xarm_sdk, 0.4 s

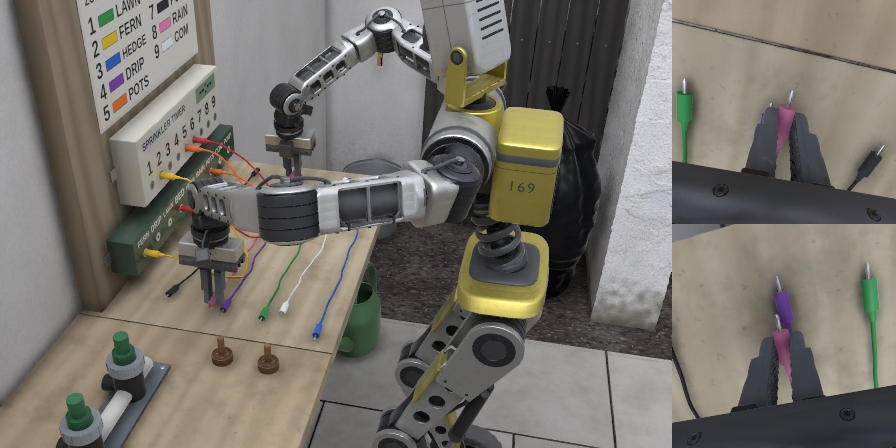R 477 -230 42, 1 -18 -98, -100 -4 -1, 12. L 462 284 43, 0 9 -100, 100 3 1, 12. Base. Camera -68 1314 909, 23 -82 -53, -96 -27 0
right.set_servo_cartesian([476.8, -229.9, 42.0, -179.7, -10.1, -87.8])
right.set_gripper_position(89)
left.set_servo_cartesian([462.3, 283.9, 42.6, 179.6, -5.2, 91.8])
left.set_gripper_position(89)
base.move(0.0, 0.0, 0.0)

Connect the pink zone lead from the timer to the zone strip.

right.set_servo_cartesian([390.9, -232.6, 48.2, -179.9, -10.1, -87.8])
right.set_gripper_position(2)
left.set_servo_cartesian([373.8, 279.5, 48.9, 179.9, -5.2, 91.9])
left.set_gripper_position(4)
